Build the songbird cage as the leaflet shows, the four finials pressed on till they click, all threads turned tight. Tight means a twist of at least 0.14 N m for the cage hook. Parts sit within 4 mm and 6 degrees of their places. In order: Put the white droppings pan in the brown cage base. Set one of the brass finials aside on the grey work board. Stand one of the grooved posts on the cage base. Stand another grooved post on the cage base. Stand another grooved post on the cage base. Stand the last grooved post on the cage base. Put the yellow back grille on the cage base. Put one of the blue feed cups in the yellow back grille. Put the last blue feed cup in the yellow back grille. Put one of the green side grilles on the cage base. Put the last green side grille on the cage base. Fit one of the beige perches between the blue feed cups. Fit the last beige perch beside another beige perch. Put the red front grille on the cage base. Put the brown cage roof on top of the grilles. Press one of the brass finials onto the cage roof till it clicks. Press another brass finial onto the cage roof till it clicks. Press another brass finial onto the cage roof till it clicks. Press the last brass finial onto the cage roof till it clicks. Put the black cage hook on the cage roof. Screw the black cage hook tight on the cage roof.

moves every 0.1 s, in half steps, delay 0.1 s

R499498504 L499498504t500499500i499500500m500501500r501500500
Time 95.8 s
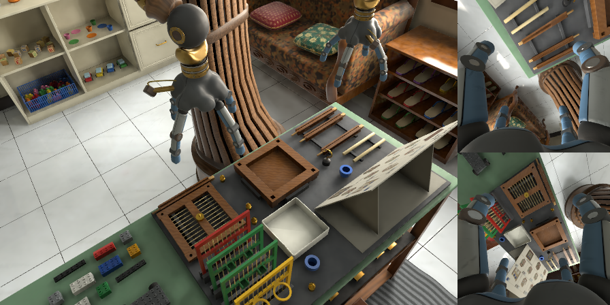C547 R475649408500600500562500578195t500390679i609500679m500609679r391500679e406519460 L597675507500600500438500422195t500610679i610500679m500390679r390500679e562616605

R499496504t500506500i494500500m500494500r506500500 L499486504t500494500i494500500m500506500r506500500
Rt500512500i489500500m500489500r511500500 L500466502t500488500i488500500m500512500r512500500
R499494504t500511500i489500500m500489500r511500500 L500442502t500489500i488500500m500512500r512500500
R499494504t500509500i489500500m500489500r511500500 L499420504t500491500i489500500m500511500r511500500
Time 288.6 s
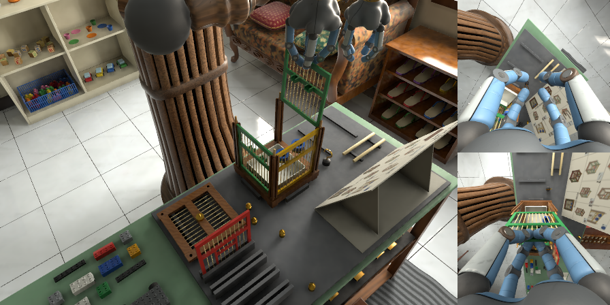C547 R545632454496600504483503402008t500486678i513499677m499514678r487502678e465564387 L596657498500600500586500551037t500528679i528500679m500472679r473500678e622529581

R489512512495500495500t497512493
R490512508496500497500t497512493
R493510503t497512493
R496508501t497512493
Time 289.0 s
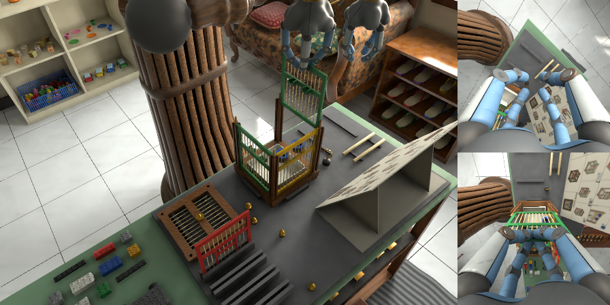C547 R543635456499600500483500402008t500486678i513499677m499514678r487502678e465564388 L596657498500600500586500551037t500528679i528500679m500472679r473500678e622529581

Rt497512493
Rt497512493
Rt497512493
Rt497512493
R498502502t497512493m509486491
R498510502t497512493
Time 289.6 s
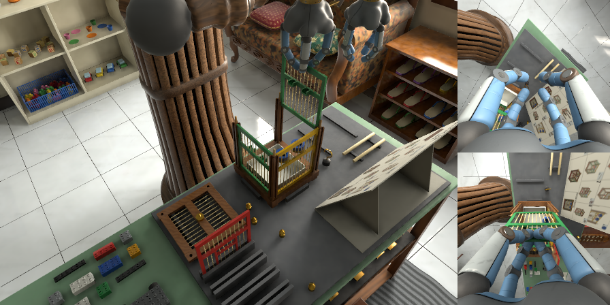C547 R543636456499600500483500402008t500486678i513499677m499514678r487502678e465565388 L596657498500600500586500551037t500528679i528500679m500472679r473500678e622529581

R496522499t497512493i487510492m509486492
R496538499498500500500t497512493
R498552502t497512493e505526505
R498558502t497512493e503526505
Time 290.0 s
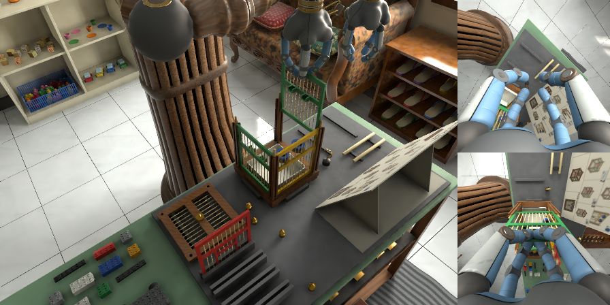C547 R543643456499600499483499402008t500486678i513499677m499514678r487502678e465568388 L596657498500600500586500551037t500528679i528500679m500472679r473500678e622529581

R496562501t497512493e499532504
R496568501t497512493e499540506
R496574499t497512493e498546508
R498580500t497512493e498544508
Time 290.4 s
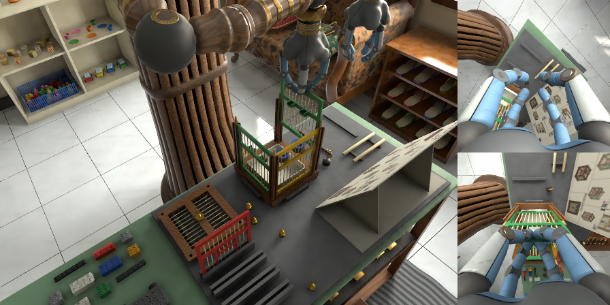C547 R543658456498600499483499402008t500486678i513499677m499514678r487502678e466575389 L596657498500600500586500551037t500528679i528500679m500472679r473500678e622529581

R498580502t497512493e502542511
R498572502t497512493e500540510
R496556501t497512493e498532508
R496538501t497512493e499522506
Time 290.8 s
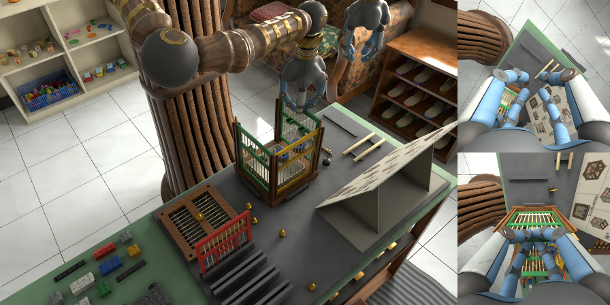C547 R544675456498600499482499402008t500486678i513499677m499514678r487502678e466585391 L596657498500600500586500551037t500528679i528500679m500472679r473500678e622529581

R496524501t497512493
R498512500t497512493
R496506499t497512493
Rt497512493
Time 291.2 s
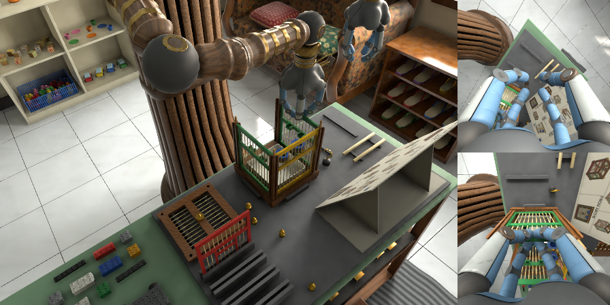C547 R544680456499600499483499402008t500486678i513499677m499514678r487502678e465588392 L596657498500600500586500551037t500528679i528500679m500472679r473500678e622529581

Rt497512493
R498500502t497512493
Rt497512493
Rt499507496i493504496m504492496r510496495 L498500500500502500500
Rt500501500i499501500m500499500r501499500 L499508496500504500500
Rt500499500i501500500m500501500r499500500 L500518488500508500500
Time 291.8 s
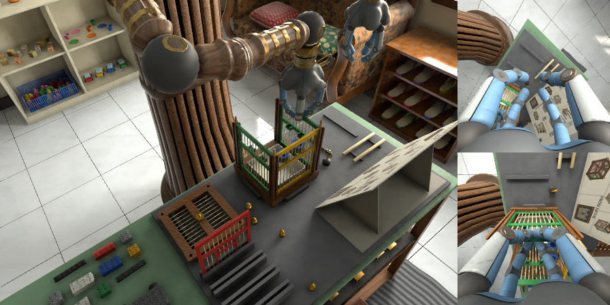C547 R544680456499600499483499402008t500486678i513499677m499514678r487502678e465589392 L596658498500600500587500550037t500528679i528500679m500472679r473500678e622529581

Rt500498500i502500500m501501500r499499500 L504532480500514500500
Rt500498499i502501499m501502499r498499499 L506548473500522500500
Rt500497499i503501499m501502499r498499499 L511562466500526498500
R496498501t500491500i510501501m501509500r490498500 L512570460500530498500e517554438
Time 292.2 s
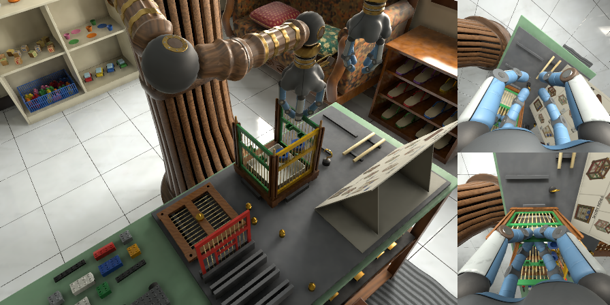C547 R543681456499600499483499402013t500484678i515498677m498516678r484503678e465589392 L598667493499600500592501538037t500528679i528500679m500472679r473500678e625536576

R496494501t500487501i515502502m501513501r485497500 L513574458498532500500e513554437
R496486499t500491501i511501502m501510501r489498501 L513574458498532500500e510560443
R496476499i505501501r495499501 L513574458498532498500e508562444
R488464498500498500500 L513572458498532498500e504558442
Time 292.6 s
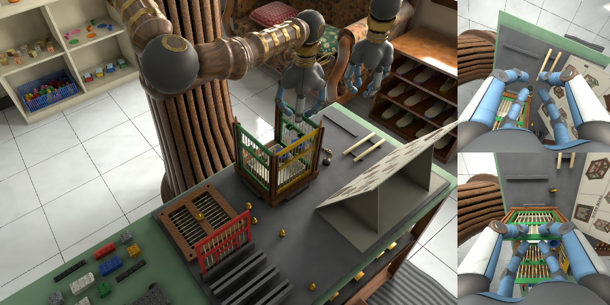C547 R543679456499600499482499402036t500472678i528500679m500528679r472500678e465588392 L602684483499600500599501514037t500528679i528500679m500472679r473500678e628548563

R477450491500494500500e495488497 L512572460500532498500e501562445
R465442482500490500500e470462477 L510566461498528498500e501578467
R448440475500486498500e454448468 L508554469498524498500e495574485
R436442466500482500500e434454464 L506538479498518498500
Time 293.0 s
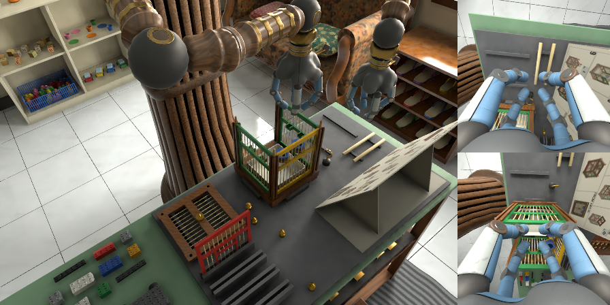C547 R538668453499600499488499401037t500472679i528500679m500528679r472500679e461582388 L605700474499600500600501491037t500528679i528500679m500472679r473500678e628562553

R425454460502480502500e421462465 L503524486498510500500
R416468450502482500500e410470471 L500512492498506500500
R413482447500484500500e399474473
R411492445500484502500e398476479
